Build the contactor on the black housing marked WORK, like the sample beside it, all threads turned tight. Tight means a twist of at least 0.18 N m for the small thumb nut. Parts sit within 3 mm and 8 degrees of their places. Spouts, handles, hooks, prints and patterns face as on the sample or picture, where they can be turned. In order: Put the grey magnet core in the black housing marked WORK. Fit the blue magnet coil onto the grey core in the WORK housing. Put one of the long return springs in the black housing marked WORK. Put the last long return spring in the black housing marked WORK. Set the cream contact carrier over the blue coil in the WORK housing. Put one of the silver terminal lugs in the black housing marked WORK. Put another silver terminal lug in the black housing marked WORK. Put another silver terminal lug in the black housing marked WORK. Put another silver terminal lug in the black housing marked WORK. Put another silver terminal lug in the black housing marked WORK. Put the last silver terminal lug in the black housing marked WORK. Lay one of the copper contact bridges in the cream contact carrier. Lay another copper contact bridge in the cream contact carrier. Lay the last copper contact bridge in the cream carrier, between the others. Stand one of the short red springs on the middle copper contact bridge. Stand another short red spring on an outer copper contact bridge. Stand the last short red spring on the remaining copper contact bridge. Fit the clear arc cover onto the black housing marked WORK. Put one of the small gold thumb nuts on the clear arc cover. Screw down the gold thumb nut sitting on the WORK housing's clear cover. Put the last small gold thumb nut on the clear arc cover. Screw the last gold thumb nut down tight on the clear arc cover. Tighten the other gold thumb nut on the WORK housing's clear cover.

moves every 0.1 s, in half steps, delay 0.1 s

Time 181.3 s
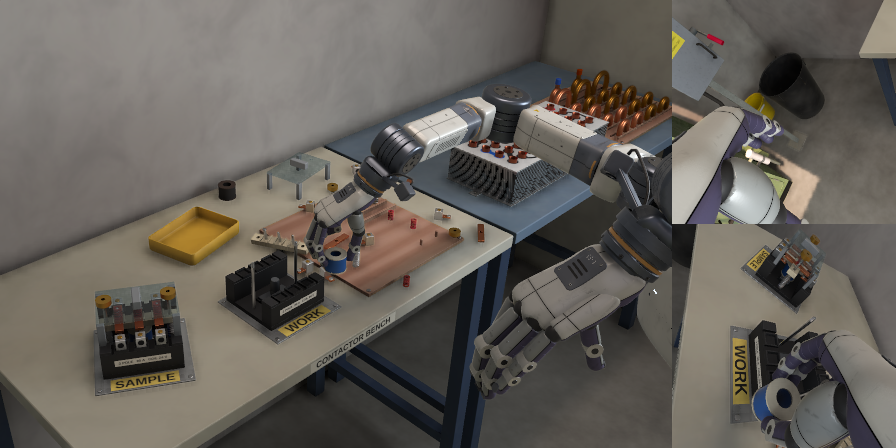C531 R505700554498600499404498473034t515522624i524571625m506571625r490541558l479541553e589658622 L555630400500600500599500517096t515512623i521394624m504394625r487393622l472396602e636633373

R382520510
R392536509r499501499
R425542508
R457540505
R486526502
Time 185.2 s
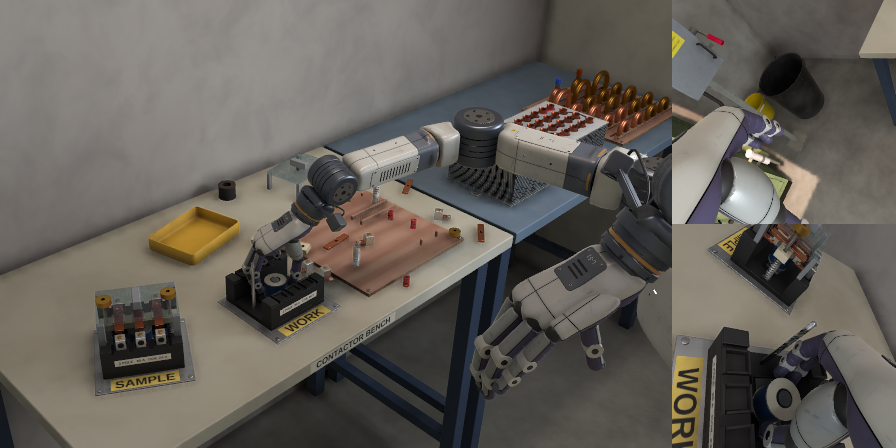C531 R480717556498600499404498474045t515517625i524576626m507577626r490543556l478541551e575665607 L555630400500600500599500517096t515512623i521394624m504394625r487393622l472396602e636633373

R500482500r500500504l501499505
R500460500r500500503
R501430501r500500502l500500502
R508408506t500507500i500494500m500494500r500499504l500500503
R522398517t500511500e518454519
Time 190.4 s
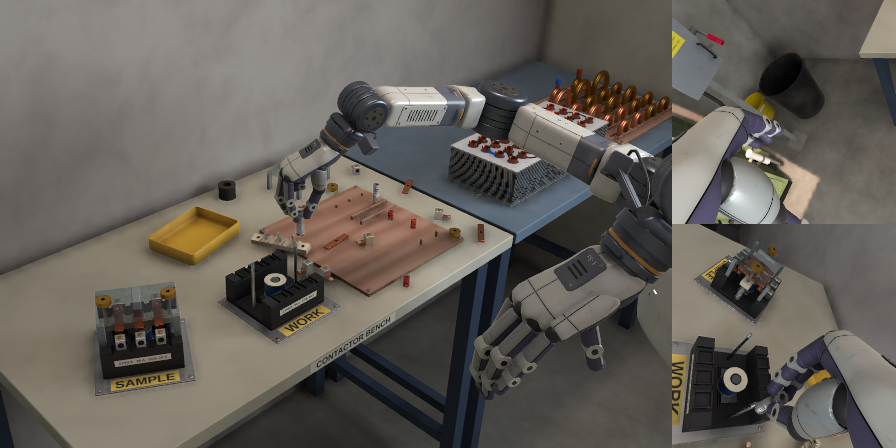C531 R490686566496600499404495473006t515537625i524557626m507558626r490542560l478540554e585655618 L555630400500600500599500517096t515512623i521394624m504394625r487393622l472396602e636633373

hold
Rr500500499
hold
hold
R500502500
R497508500503500497500
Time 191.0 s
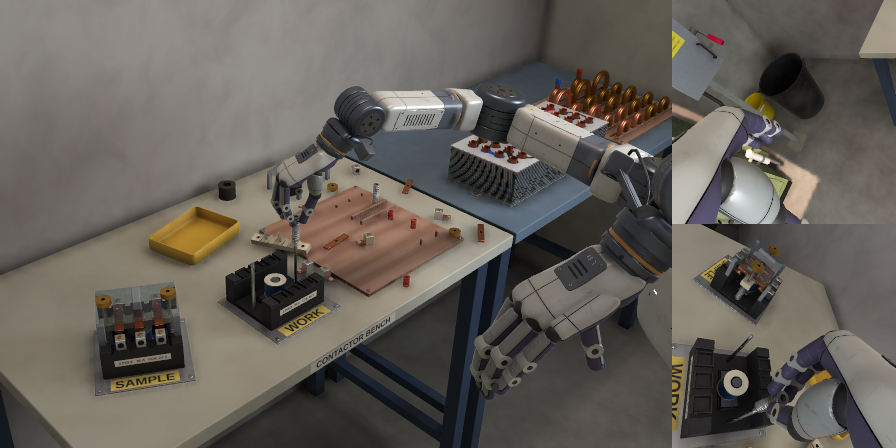C531 R489688566495600499404495473005t515537625i524556625m506557625r490542558l478541553e584656617 L555630400500600500599500517096t515512623i521394624m504394625r487393622l472396602e636633373

R497512500
R499514499
R500512500e500494500
R500512500e500496500
R500512500
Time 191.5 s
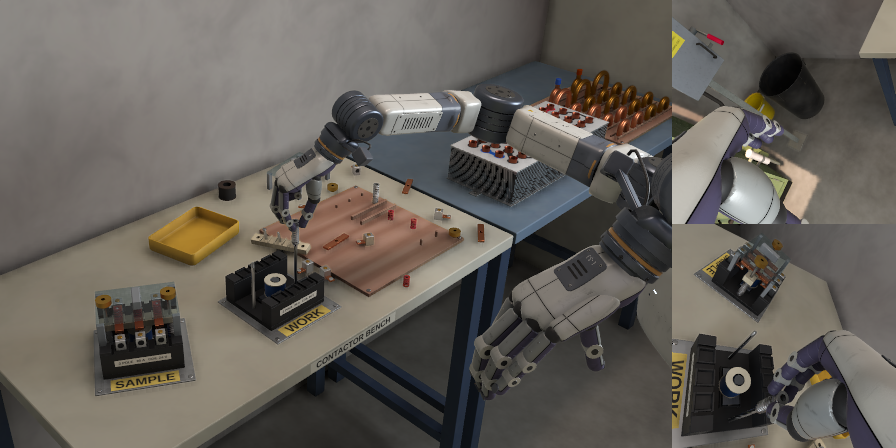C531 R489690565496600500404497473005t515537625i524556625m506557625r490542558l478541553e583656616 L555630400500600500599500517096t515512623i521394624m504394625r487393622l472396602e636633373

R500512500
hold
hold
R500522500
R500544500
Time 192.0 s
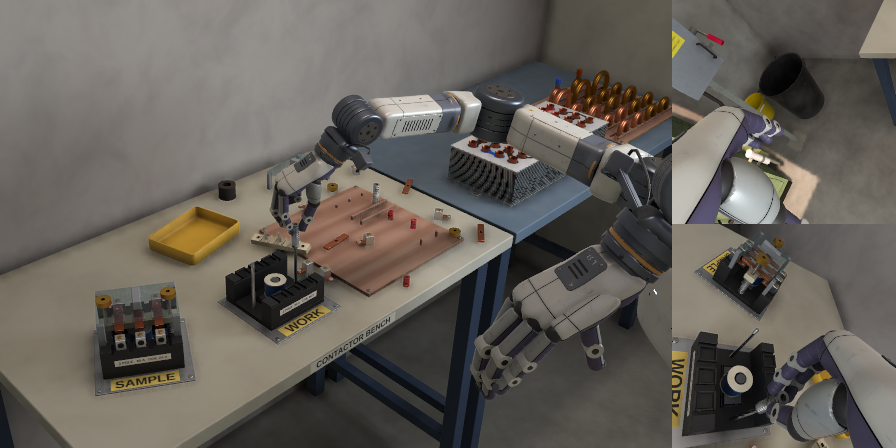C531 R489692565496600500404496473005t515537625i524556625m506557625r490542558l478541553e583656616 L555630400500600500599500517096t515512623i521394624m504394625r487393622l472396602e636633373

R500566500
R500574500
R500578500
R499574499
R499558499
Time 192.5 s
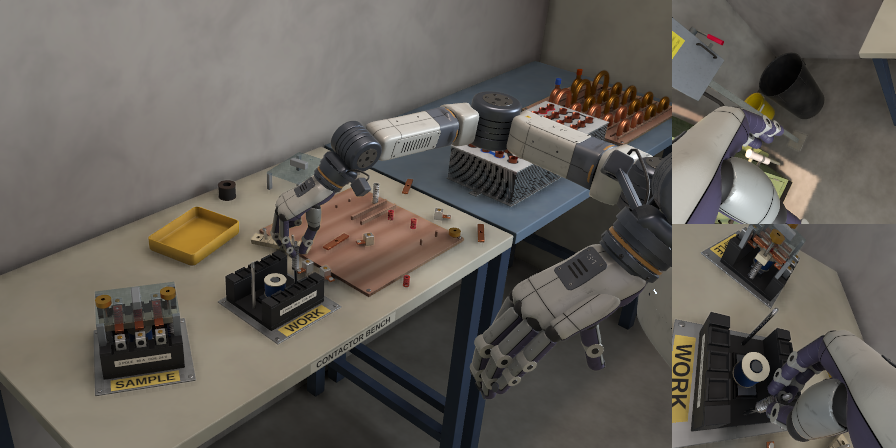C531 R489706566496600500404497474005t515537625i524556625m506557625r490542558l478541553e584661617 L555630400500600500599500517096t515512623i521394624m504394625r487393622l472396602e636633373

R499538499e499506499
R500516500
R501506499
Rt500508497i500497499m500498499
hold
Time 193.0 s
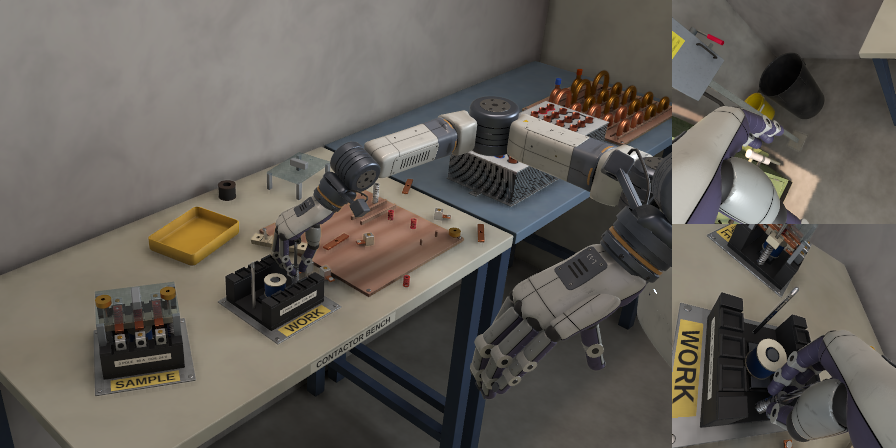C531 R489715566496600500404496474005t515537625i524556625m506557625r490542558l478541553e584663617 L555630400500600500599500517096t515512623i521394624m504394625r487393622l472396602e636633373

hold
R499500499t500504499i499499500m500499500
Rt500500501i499500500
Rt500497500i500502500m500502500
Rt501496500i500504500m500504500
Rt501494500i500507500m500507500r500500502l500500501
